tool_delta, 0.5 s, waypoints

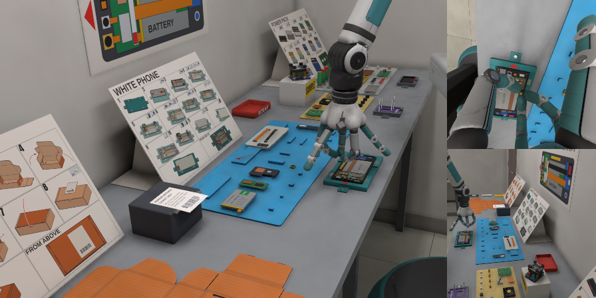R 260 512 1097, -3 100 -1, -34 0 94, 12, tips 0 -14 133, 112 -37 129, 8 11 132, -8 12 133, -109 -35 132. Base. Camera 576, -2 39 92, 100 6 0

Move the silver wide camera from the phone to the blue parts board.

R485476504500500502501t500500500i500500500m500500500r500500500l496499496 B500500500
